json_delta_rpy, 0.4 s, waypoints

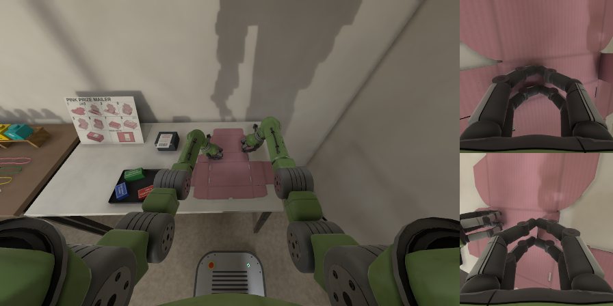R 687 -92 90, 24 37 -90, 12 -93 -35, 0, tips 18 -6 146, 18 6 147, -18 3 143, -18 -8 148. L 685 74 16, 24 -38 -89, -8 -92 37, 0, tips 18 7 146, 18 -6 146, -18 -2 141, -18 11 144. Base. Head 0 52. Camera 103 1 789, 62 0 -79, 0 -100 0

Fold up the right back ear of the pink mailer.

{"right": {"position": {"x": -1.4, "y": 35.4, "z": -42.9}, "rotation": {"roll": 0.4, "pitch": 0.5, "yaw": 0.0}, "thumb": {"thumb_x": 0.0, "thumb_y": 3.7, "thumb_z": -1.7}, "index": {"index_x": 0.0, "index_y": -4.0, "index_z": -2.0}, "middle": {"middle_x": 0.0, "middle_y": 1.0, "middle_z": 0.9}, "ring": {"ring_x": 0.0, "ring_y": 8.8, "ring_z": -3.6}}, "left": {"position": {"x": -3.4, "y": -0.9, "z": -15.2}, "rotation": {"roll": 0.5, "pitch": 0.0, "yaw": 0.1}, "thumb": {"thumb_x": 0.0, "thumb_y": -2.5, "thumb_z": -1.4}, "index": {"index_x": 0.0, "index_y": 3.9, "index_z": -1.3}, "middle": {"middle_x": 0.0, "middle_y": -6.1, "middle_z": 3.7}, "ring": {"ring_x": 0.0, "ring_y": -4.3, "ring_z": 0.4}}, "base": {"forward": 0.0, "left": -0.2, "turn_left": 0.0}}
